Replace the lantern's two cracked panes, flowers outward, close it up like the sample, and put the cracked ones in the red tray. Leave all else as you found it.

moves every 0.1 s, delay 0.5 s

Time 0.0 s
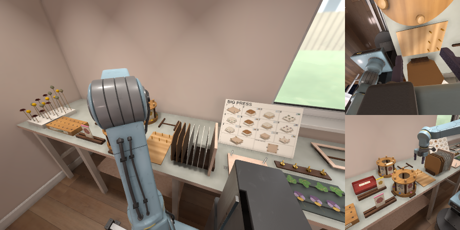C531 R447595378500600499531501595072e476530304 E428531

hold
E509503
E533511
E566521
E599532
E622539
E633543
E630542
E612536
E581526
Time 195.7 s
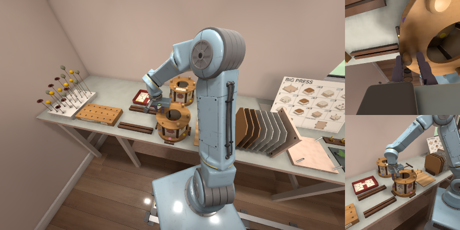C549 R482631366500600500598500479028e528531319 E482549

R549496499
R553500499
R554500499
R553500499
R551500499
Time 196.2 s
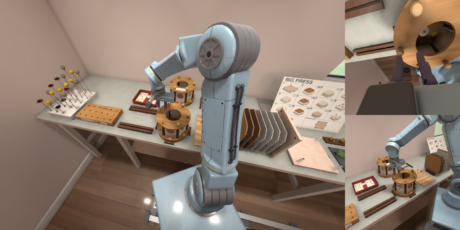C549 R490620366500600500598500479028e533526309 E482549

R553500499
R552500499501500499500e514499491
R552500500
R554500499
R552502499
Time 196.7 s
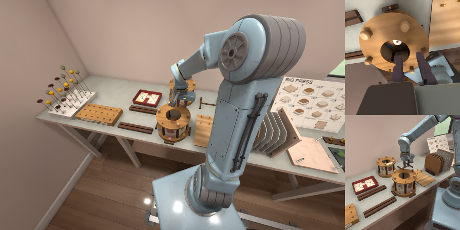C549 R519620365500600500598500479028e541523300 E482549

R551505499
R550512499
R546520499
R538531500
R529540500
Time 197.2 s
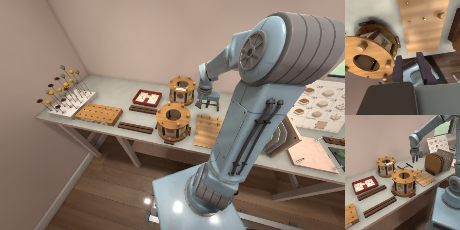C549 R547620364500600500598500479028e548523297 E482549

R518545500
R510547500e522518528
R503539501e516516524
R500529500e509512519
R499514500e503506510
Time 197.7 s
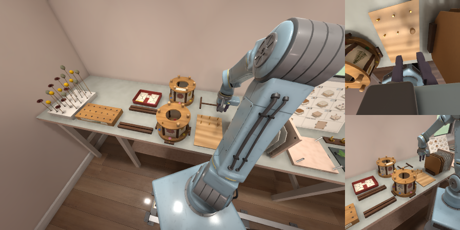C549 R571631364500600500598500479028e559527305 E482549

hold
hold
hold
hold
R499510500
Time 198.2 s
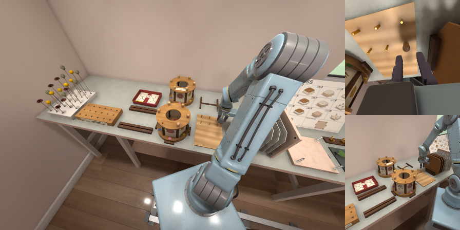C549 R575651364500600500598500479028e567534316 E482549

R499520500
R501523501
R502519500
R501511500
hold
hold
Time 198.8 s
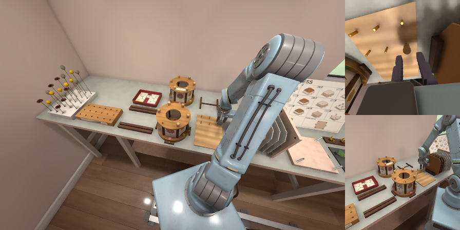C549 R575654364500600500598500479028e568536319 E482549

R501499500500500500472
hold
R500500500
hold
hold
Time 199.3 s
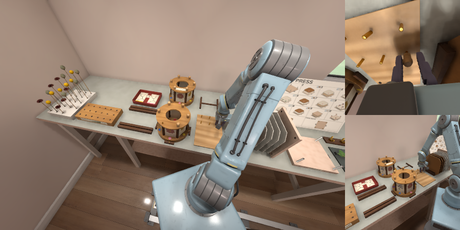C549 R575661364500600500598500479028e569539323 E482549

hold
hold
hold
R499489500
R499476500
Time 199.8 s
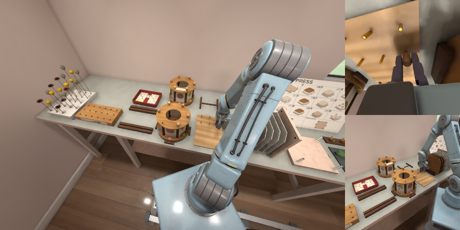C549 R576661364500600500598500479018e569539323 E482549

R500463499
R500455499
R497450499
R492450498
R483455497499500500500
R474458495
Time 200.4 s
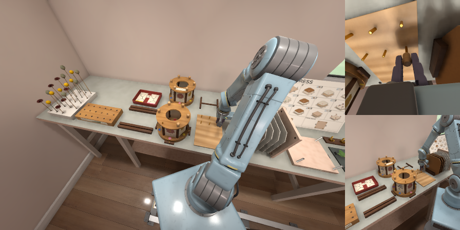C549 R576652364500600501598500479018e567534316 E482549

R464469492
R458479491
R452488490
R451496490
R451501490
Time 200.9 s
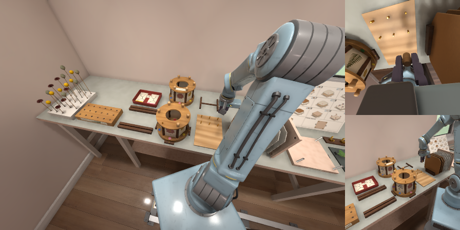C549 R569626362500600500598500479018e555524299 E482549

R450502489
R450502489
R451502490
R451502491
R450502489
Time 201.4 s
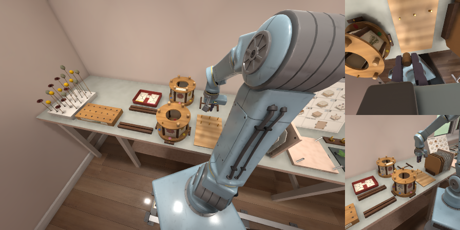C549 R543620357501600500598499479018e543521291 E482549

R451502489
R450502489e495502510
R451502490
R454502491500500501500
R463502493
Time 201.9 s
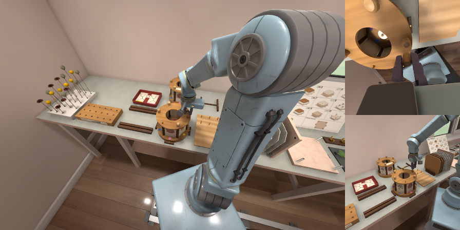C549 R516621351501600500598499479018e537520290 E482549

R474501494
R487500497
R496500499
hold
hold
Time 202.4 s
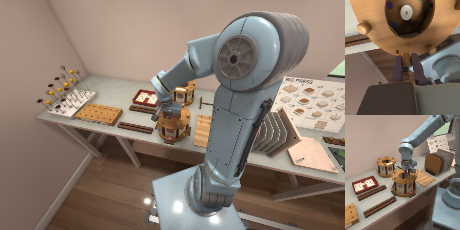C549 R491622346501600500598499479018e533522296 E482549

hold
R501509500
R501517501
R500518501
R500515500
R500509500
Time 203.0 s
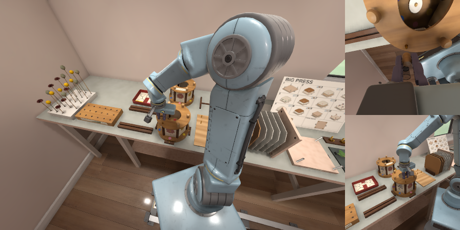C549 R488622345500600500598500479018e532522297 E482549

hold
hold
R500503500
R500507500
R500509500
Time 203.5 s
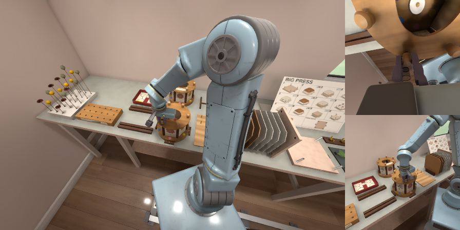C549 R488630345501600500598499479018e532524303 E482549

R500511500
hold
hold
R500507500
hold
R500506500
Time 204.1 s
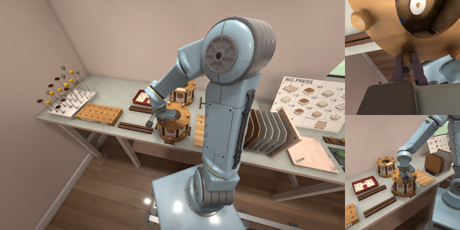C549 R488631346501600500598499479018e531525305 E482549

R500502500
R500498500499500501510
R500497500
R500497500500500500500
hold
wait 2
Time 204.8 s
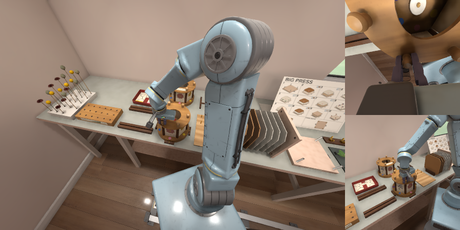C549 R488632345501600500598499479018e531525305 E482549

R500488500
R500478500
R504480499
R507490498
R506496499
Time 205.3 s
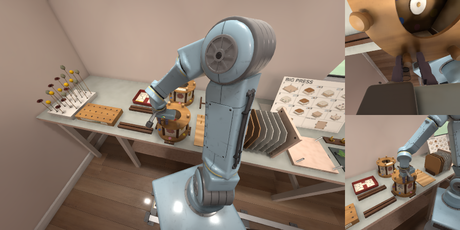C549 R488631345500600500598500479028e531525304 E482549

hold
hold
R500500500500500500472
hold
hold
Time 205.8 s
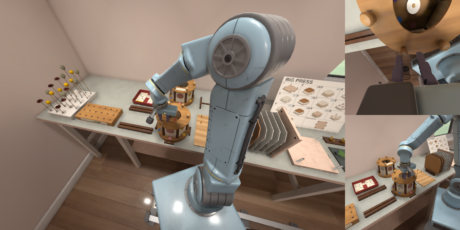C549 R490624345500600500598500479028e533522297 E482549

hold
hold
hold
hold
hold
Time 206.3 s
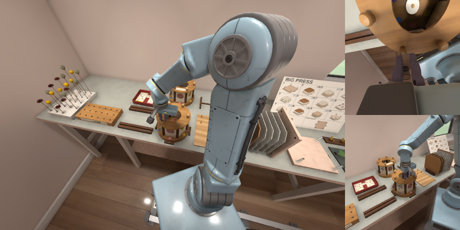C549 R490624345500600500598500479001e533522297 E482549

R500504500
R500508500
R500510500
R500510500
R500513500
R500517500
hold
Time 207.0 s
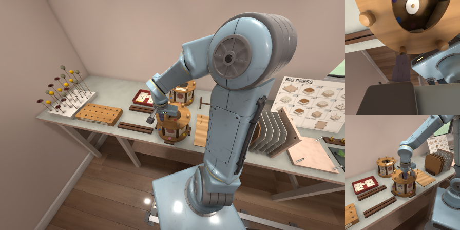C549 R490625345500600500598500479000e533523298 E482549

hold
R500511500
R500505500
R500499500
R500494500500500500521
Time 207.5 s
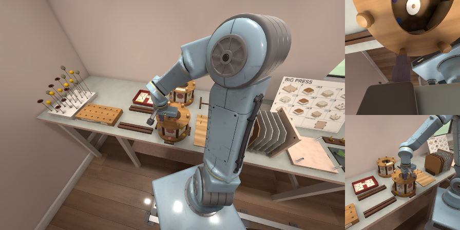C549 R489626346500600501598500479000e532523300 E482549

R500493499
hold
hold
hold
hold
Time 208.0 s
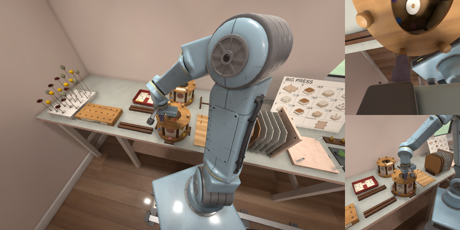C549 R490625345500600500598500479000e532522297 E482549

hold
hold
R495502502
R490505503
R492510502
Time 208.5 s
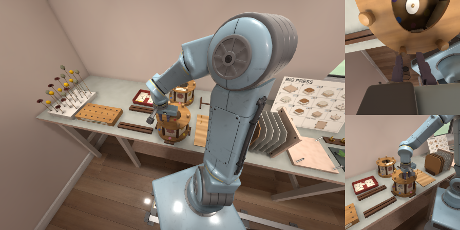C549 R490624345500600500598500479027e532522297 E482549

R498514500
R501515500
R502513500e502504512
R501507500
hold
R500500499
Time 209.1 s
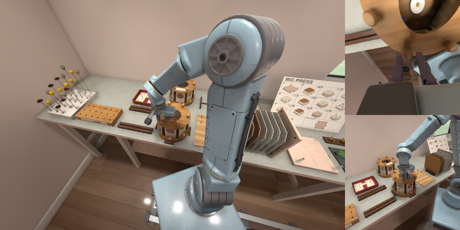C549 R487628346500600500598500479027e531524302 E482549

R500500500500500500473
R500500500
hold
hold
hold
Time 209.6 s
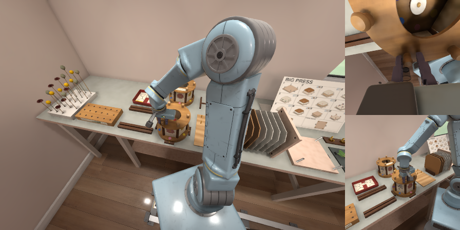C549 R488631346500600500598500479027e532525305 E482549

hold
hold
hold
R499499500
hold
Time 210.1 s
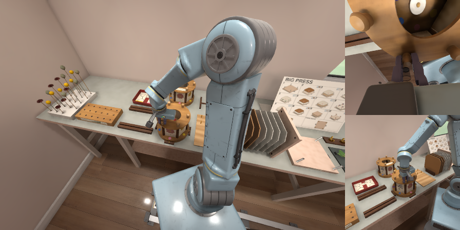C549 R488631345500600500598500479018e532525305 E482549

R499498500
hold
hold
hold
R500498500500500500510
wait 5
R499489500
R498477499
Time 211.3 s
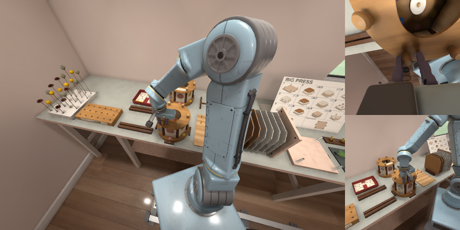C549 R488631346500600500598500479028e532524304 E482549

R498465496
R499457492500500500529
R497458483
R495462475500500500540
R495473475499500500533
R497482480
R499492490
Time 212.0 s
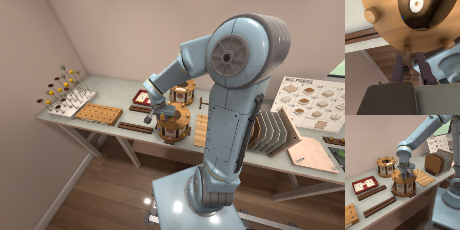C549 R487619345500600500598500478028e532521292 E482549

R499498496
hold
hold
R492498502
R484495504
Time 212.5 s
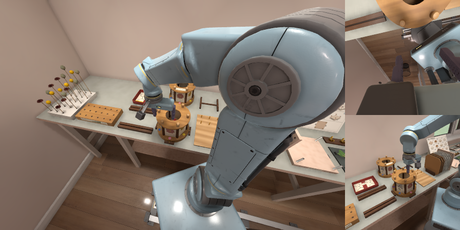C549 R485603334500600500598500478072e531519275 E482549

R476494505
R472493506
R475494506
R481495504
R490497501
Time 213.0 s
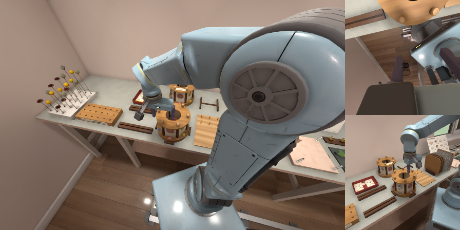C549 R483603334500600499598500478072e531519278 E482549

hold
hold
hold
hold
hold
